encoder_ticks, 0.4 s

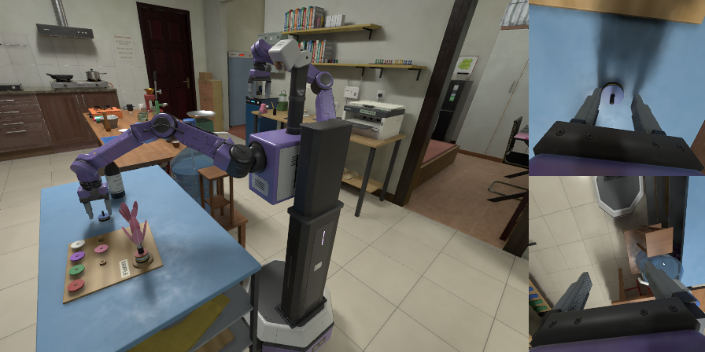R joints 154 19 66 73 21 -141 105, 414 -92 457, 0 0 -100, 0 100 0, 94. L joints 122 34 -45 62 47 -70 -54, 419 692 30, 0 0 -100, 16 99 0, 53. Torso joints 601. Base. Camera -617 675 604, 71 -56 -42, -61 -79 4
3801,2270,2794,2879,2290,440,3244,94,3432,2431,1536,2748,2581,1248,1429,53,601,0,0,2048

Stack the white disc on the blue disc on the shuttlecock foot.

3801,2268,2793,2877,2291,440,3244,94,3539,2465,1452,2782,2553,1218,1377,53,601,0,0,2048
